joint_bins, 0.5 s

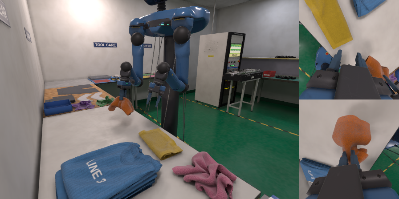R joints -31 0 126 -7 -115 108, 399 -52 969, 22 0 -98, -96 -17 -22, 13. L joints 6 -14 141 9 -108 33, 377 214 981, 32 -11 -94, 53 -80 28, 45. Torso joints 727. Base. Camera 1033 801 1278, -70 -65 -29, -68 73 -1

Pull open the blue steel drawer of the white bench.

128 127 129 128 128 128 18 127 128 129 127 128 129 125 128 140 177 188
